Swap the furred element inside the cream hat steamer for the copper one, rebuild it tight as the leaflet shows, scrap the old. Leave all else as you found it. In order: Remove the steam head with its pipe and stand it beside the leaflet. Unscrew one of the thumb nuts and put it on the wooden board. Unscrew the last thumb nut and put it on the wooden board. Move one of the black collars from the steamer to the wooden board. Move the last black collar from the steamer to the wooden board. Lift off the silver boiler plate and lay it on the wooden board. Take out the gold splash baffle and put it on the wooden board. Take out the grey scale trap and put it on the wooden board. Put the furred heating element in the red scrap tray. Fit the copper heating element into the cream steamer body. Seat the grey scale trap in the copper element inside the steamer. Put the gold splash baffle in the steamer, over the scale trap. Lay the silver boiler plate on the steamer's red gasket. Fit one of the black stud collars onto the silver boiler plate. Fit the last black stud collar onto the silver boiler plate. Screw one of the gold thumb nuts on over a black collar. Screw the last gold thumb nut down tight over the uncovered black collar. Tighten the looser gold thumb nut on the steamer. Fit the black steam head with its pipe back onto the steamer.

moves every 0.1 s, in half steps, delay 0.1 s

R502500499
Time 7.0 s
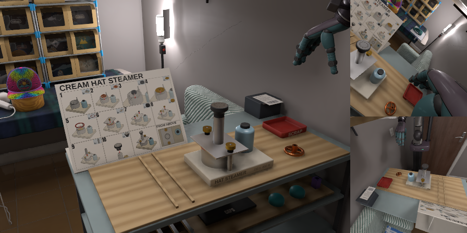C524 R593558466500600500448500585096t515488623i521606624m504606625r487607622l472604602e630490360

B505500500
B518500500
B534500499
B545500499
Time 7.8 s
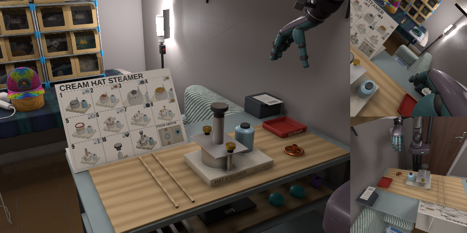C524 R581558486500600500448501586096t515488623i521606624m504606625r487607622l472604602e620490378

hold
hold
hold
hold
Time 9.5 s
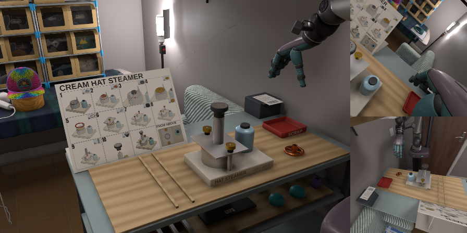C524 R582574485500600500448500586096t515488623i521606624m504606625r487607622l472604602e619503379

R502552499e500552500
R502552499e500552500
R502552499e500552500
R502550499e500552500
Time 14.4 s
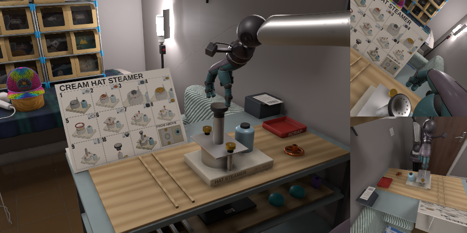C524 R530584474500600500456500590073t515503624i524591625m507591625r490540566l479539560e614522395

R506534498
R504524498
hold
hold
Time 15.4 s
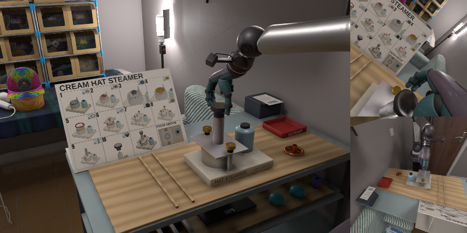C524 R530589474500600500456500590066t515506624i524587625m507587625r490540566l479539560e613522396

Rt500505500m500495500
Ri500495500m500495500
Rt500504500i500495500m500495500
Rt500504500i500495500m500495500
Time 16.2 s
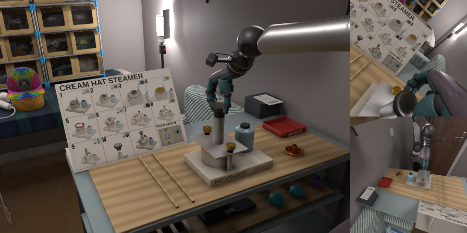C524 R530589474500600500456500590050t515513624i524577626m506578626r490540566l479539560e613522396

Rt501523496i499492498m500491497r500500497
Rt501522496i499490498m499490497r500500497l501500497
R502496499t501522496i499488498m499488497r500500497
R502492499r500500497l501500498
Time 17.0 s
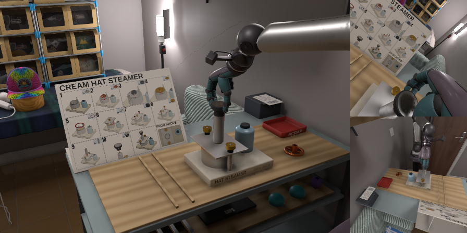C524 R530588474500600500456500590047t515515624i524576625m506577625r490540560l479539555e613522395

R500442504
R497438514
R491444539r499501499l500501498
R481456571
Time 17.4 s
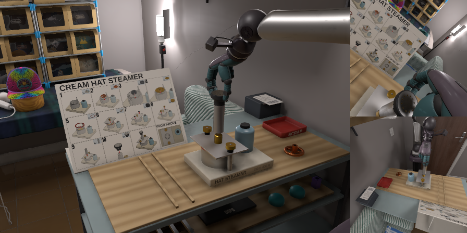C524 R530578475500600500456500590047t515515624i524576625m506577625r491541558l479540553e614522395

R471480600
R466508613r500501499l500501499
R467540610e456536600
R471566600
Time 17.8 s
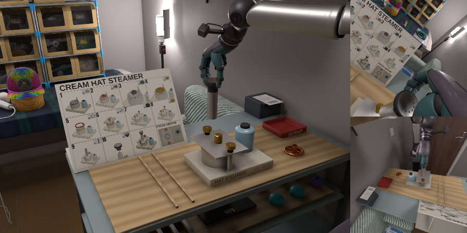C524 R525574489500600500456500590046t515515624i524576625m506577625r490542557l478541551e607525408

R476586586
R482602569
R485610552
R491614534
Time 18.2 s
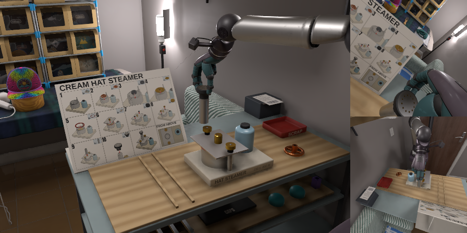C524 R520588505500600500456501590046t515515624i524576625m506577625r490542556l478542551e601532422

R495604519
R499588509
R502566504500502500500
R503548501
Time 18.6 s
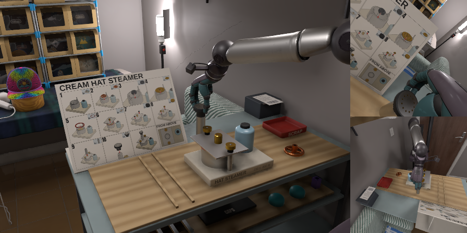C524 R519606510500600500456500590046t515515624i524576625m506577625r490542556l478542551e597535428

R502530499
hold
hold
hold
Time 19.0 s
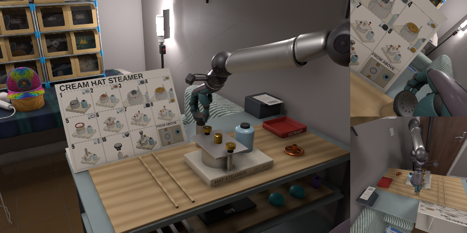C524 R519613510500600500456500590046t515515624i524576625m506577625r490542556l478542551e596536429

hold
Rt501512499i499494500m500494499
Rt501500500i500499500m500499500
Rt500498500i500502500m500502500
Rt500496500i500504500m500504500
Rt500492500i500510500m500509500r500499502l500499501
R502500499i500509500m500509500r500497503l501497503
Rt500496500i500506500m500506500r500499506l500499504
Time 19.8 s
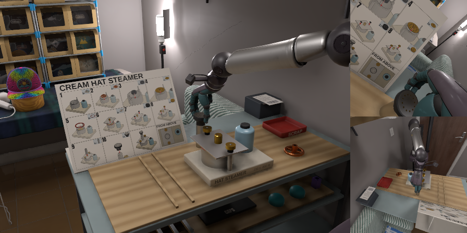C524 R519613510500600500457501590060t515509625i524584626m506583625r490541557l478542551e596536429

Ri500501500m500502500r500499504l501498504
R502488499501502502500t500501500r500500503l501499506
R504468498501506502500m500499500r500500502l501499504
R503456497500520500500r500500502
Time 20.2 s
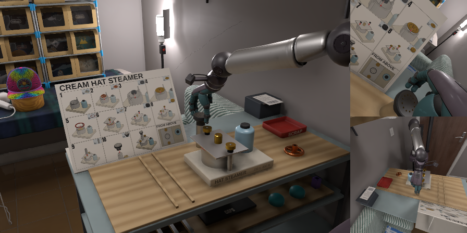C524 R519612510500600500457500590066t515507624i524587626m506587625r490540562l479539557e596536429

R503460492500542500500r500500502l500500501
R504470485500560500500r500500502l500500501
R506478478502570499500r500500502e457500471
R507480471502572499500e456504473
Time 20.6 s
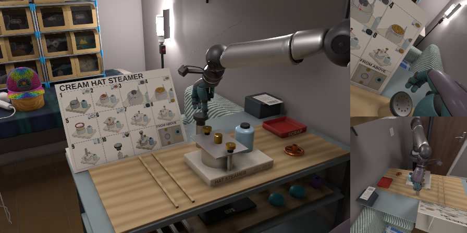C524 R519606509500600499481500598065t515507624i524587626m506586625r490540565l479539559e592535424

R509484466502572499500
R509488461500572500500
R512492456499574498500
R511496454499574498500
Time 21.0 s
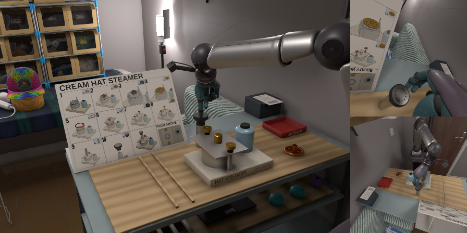C524 R520604503499600500523500597065t515507624i524587626m506586625r490540566l479539559e585536420

R511500454499574498500
R512504456500574500500
R512506458500572500500
R511510460499572498500
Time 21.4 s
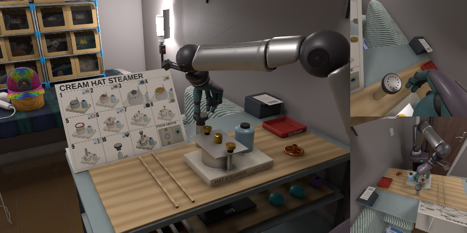C524 R521604496499600501562500578065t515507624i524587626m506586625r490540566l479539559e577539418

R509512466497572499500
R507516471497574499500
R507520480498574501500
R505518487499560498500
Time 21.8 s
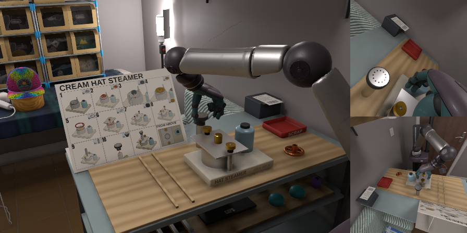C524 R522606490500600500589500545065t515507624i524587626m506586625r490540566l479539559e569545420

R504512494499536498500
hold
hold
hold
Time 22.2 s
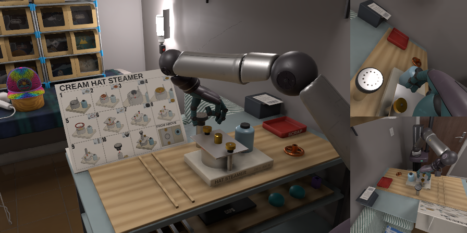C524 R522608489501600500597499525065t515507624i524587626m506586625r490540566l479539559e565551423

hold
Rt500512500i500489500m500488500
hold
Rt500511500i500489500m500488500
Rt500503500i500494500
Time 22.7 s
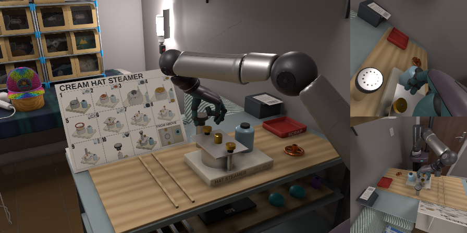C524 R522608489501600500597499525048t515515625i524579626m506578626r490540566l479539559e565551423

Rt500503500i500495500m500497500
Rt500503500
R504498498t500501500m500498500
Rt500508499i499495499m500495499r500501499l500500499
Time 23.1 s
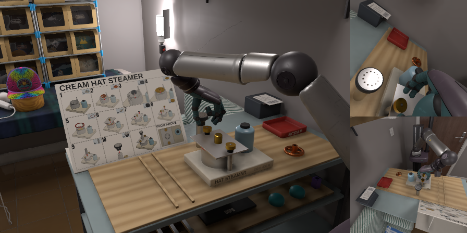C524 R522608489501600500597499525037t515520625i524572626m506572625r490540566l479539559e565551423

R504506498t500501500i499500500m501500500r500500501l501500500
R503518501i500501500m500501500r500500501
R503528501t500498500l500500501
R504532500
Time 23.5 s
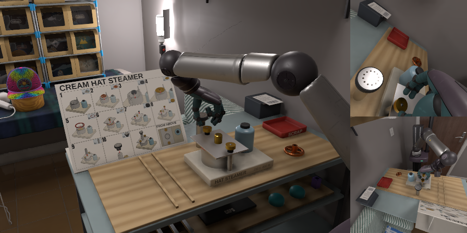C524 R523609489501600500597500525032t515523624i523570625m507571625r490540566l479539559e565551423

R504526498
R504516498
Re503500507
hold
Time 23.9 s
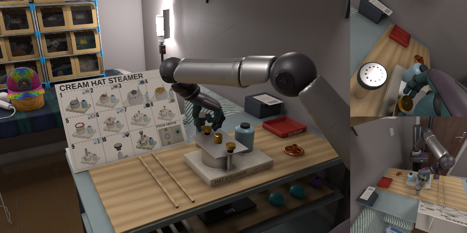C524 R523614489501600500597499525034t515522624i524571625m506571625r490540566l478539560e564551424

hold
hold
Rt500505500i500495500m500495500
hold
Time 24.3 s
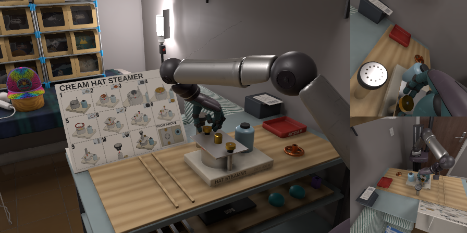C524 R523615489501600500597499525034t515522624i524571625m506571625r490540566l478539560e565551424

Ri500495500m500495500
Rt500504500i500494500m500495500
Rt500499500i500495500m500499500
Ri500497500
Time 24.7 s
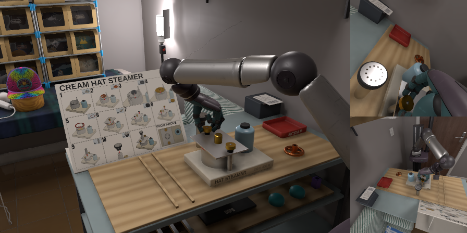C524 R523615489501600500597499525025t515527624i524566626m506566626r490540566l478539560e565551424

Rt500508498i499496498m500496498r500500499l500500499
Rt501517496i498492497m500492497r500500497l501500497
R502498499501494502500m500492497
R502498499501458502500t501515496m500492497r500500497l501501497
R504498498500416500500i499492498r500500497l501500497
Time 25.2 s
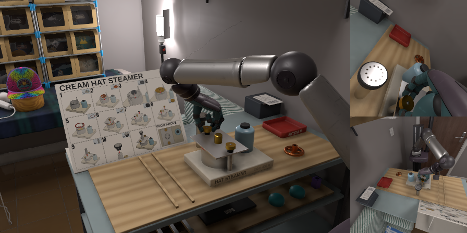C524 R523615489500600500597500525021t515528624i523564625m506565625r490540564l479539558e565551424

R504496498500384500500r500500497
R504496498500372500500t500515495i499491497m500491497r500500497l500500498
R504498498500370500500t500518495i499490497r500500497l500500498
R504498498500368500500t500520493i499489496m500490496l500500498
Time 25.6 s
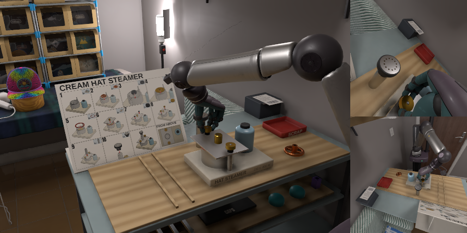C524 R523615489500600500567500574021t516528624i524563625m506565625r490540561l479539555e575539416

R504498498501368502500t500522493r500501498l500501498
R504498498501370502500i498490497m499490496
R504496498501380502500r499501498l500501499e590476507
R504498498501388502500
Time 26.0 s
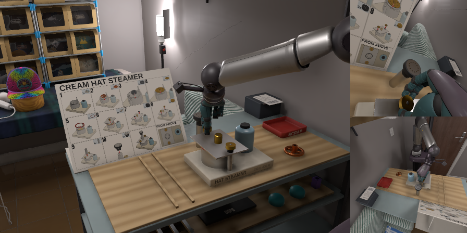C524 R523615489501600499496501600020t516528624i524563625m506564625r491540558l479540552e592530412

R504498500501396502500
R505498502501398502500t499521493r500502499l500501499
R505498502499400503500
R505500502499394503500e591546616
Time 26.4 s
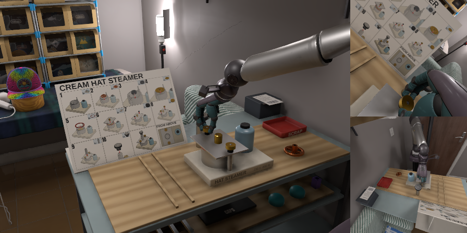C524 R523615489502600500437501577020t516529624i524563625m506564625r490541557l478541552e605529417

R505498502497386503500
R504496505497376503500
R504496505497372503500
R504496505497370503500
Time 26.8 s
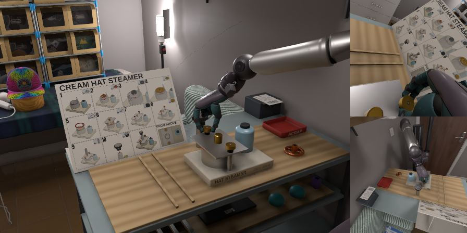C524 R523615488502600501402502522020t516529624i524563625m506564625r490542556l478541551e619538437

R504496505497368503500
R502496506496368502500
R502498504496370500500
R502498504496400500500
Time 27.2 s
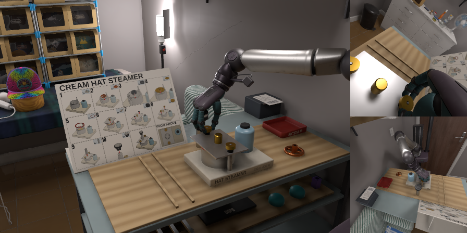C524 R523614489500600502415501447021t517529624i524563625m506564625r490542556l478541551e618558457

R502498504496442500500t497521493
hold
hold
hold
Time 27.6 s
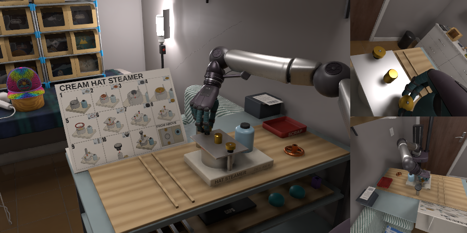C524 R523614489500600500446500416020t517529624i524564625m506565625r490542556l478541551e606567462

hold
R502498499500500500500
Rt496520493
hold
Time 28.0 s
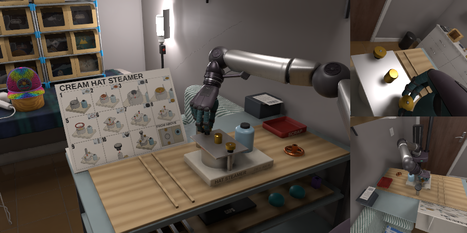C524 R523614489500600500447500415020t517529624i524564625m506565625r490542556l478541551e605567462

hold
Rt497516495i499492497m500492497
Rt499505499i500497499m500497499
Rt500499500i500501500m500501500
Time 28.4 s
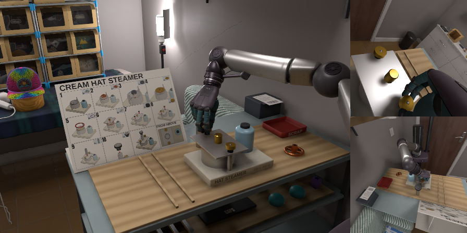C524 R523614489500600500447500415021t516529624i524564625m506565625r490542556l478541551e606567462

Rt500497500i500503500m500503500
Rt500496500i499505500m500504500
hold
hold
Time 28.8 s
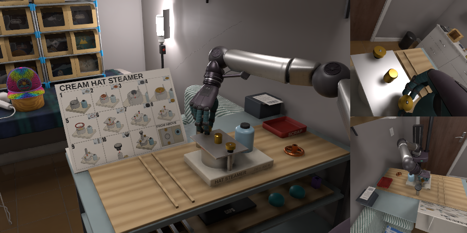C524 R523614489500600500447500415028t516525624i524568625m506568625r490542556l478541551e605567462

Rt499499500r500500503l500500503
R504500498500508500500i500501500r500499504l500499503
R503498501500544500500r500498507l501498506
R503498501500584500500r500499504l500499504
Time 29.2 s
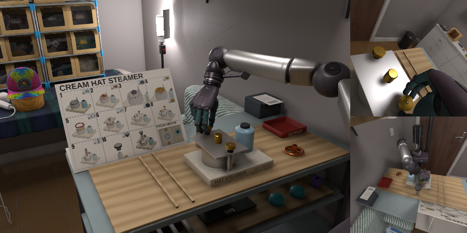C524 R523615489500600500444500417031t516524624i524570625m506570625r490542559l478541554e606567462

R505496502500616500500r500500504l500500503
R504498500500628500500r500500502l500500502
R504498500501632502500r500500502
R504500498501632502500r500500502
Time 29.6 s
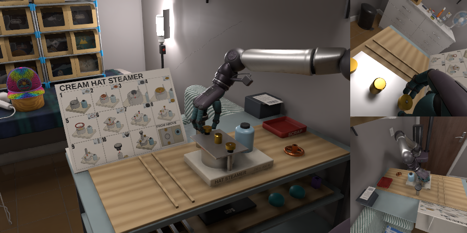C524 R523614489501600500405501467031t515524624i524570625m506570625r490541564l478540558e619555455

R504500498501632502500r500500502l500500501
R504500498501628502500r500499501
R504498498502620504500
R504494500503612503500l501499501
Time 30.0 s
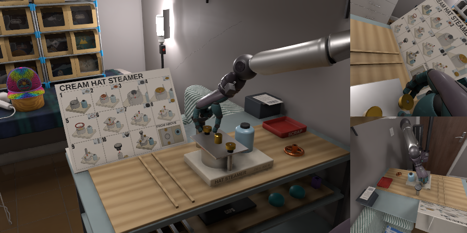C524 R523615489502600499409502542031t515524624i524570625m506570625r490540566l478540559e617536434

R502492499503606503500
R502492499503604501500e423482422
R502492499503604501500
R503494501503610501500
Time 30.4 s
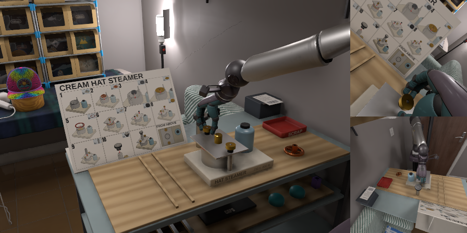C524 R523615489500600498451502587031t515524624i524570625m506570625r490540566l479539560e603528416

R501492502504620498500
R500494500504628498500
R500496500504632498500
R500498500504634498500
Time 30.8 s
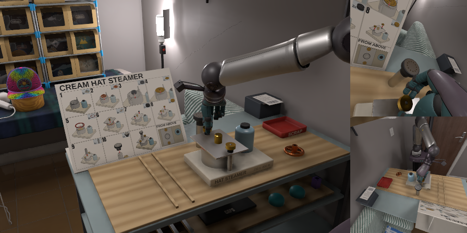C524 R523614489499600499518502598031t515524624i524570625m506570625r490540566l479539560e590530412

R499498498501634497500
R499498498501632497500
R498498496499630498500e407596562
R500498496499600498500
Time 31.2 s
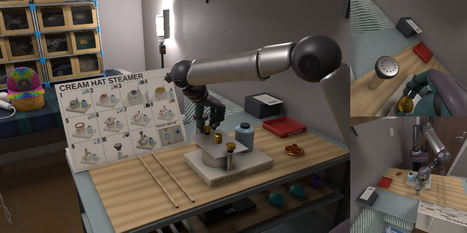C524 R523614489499600500582501557032t515523624i524570625m506570625r490540566l479539560e572541417

R501500497499560498500
R503498497
hold
hold
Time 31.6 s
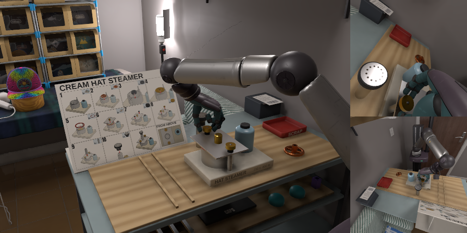C524 R523614489500600500597500525032t515523624i524570625m506570625r490540566l479539560e564551423

hold
Rt500505500i500495500m500495500
hold
Rt500505500i500495500m501495500
Rt500501500i500495500m501500500
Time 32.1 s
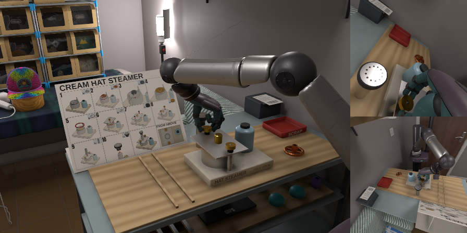C524 R523614489500600500597500524025t515526624i524567625m506567626r490540566l479539560e564551423

Ri500499500m500499500
Rt500508498i499497499m500495498r500500499l500500499
Rt501514496i499494498m499492497r500500497l500500497
Rl501500497
R502498499500488500500r500500497
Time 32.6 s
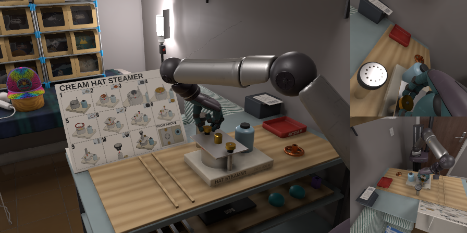C524 R523614489500600500597500524022t515528624i523565625m506566625r490540564l479539558e564551423

R504498498500448500500i499494498m500492497r500500497l501501497
R504498498500408500500
R504498498500380500500r500500497
R504498498500372500500t500513497m500493498r500500497l500500498
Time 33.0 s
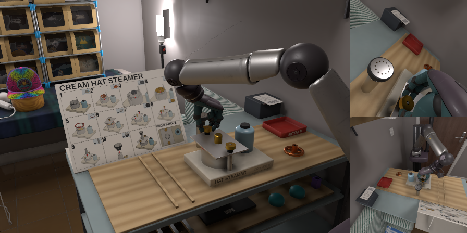C524 R523614489500600500584500555022t516528624i523564625m506565625r490540561l479540555e568546420

R504498498500368500500t500515496i499494498m500492497l500500498
R504498498501368502500t500518495i499493498r500501498l500500498
R504498498501368502500t501519494i499492498m500491497r500501498l500501498
R506498498501372502500
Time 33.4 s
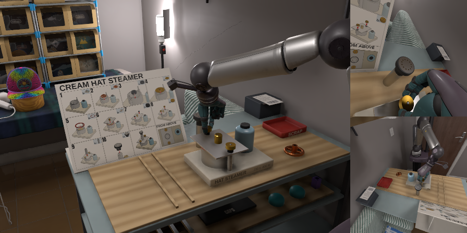C524 R523614489500600499521501598021t516528624i523564625m506564625r491540558l479540553e584533412

R506498498501380502500r499501499e588476512
R506498498501390502500t500518495l500501499
R504500500501396502500
R504500500501400502500r500502499
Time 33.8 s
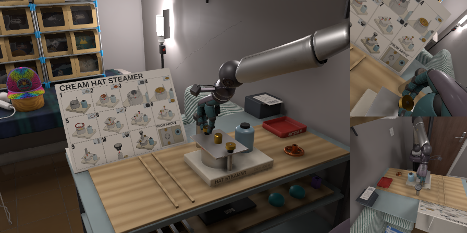C524 R523614488501600499453501588021t517529624i524564625m506565625r490541557l478541551e599528413

R504500500501398502500e585528592
R504500500499392503500
R505498502497382503500
R505498502497376503500
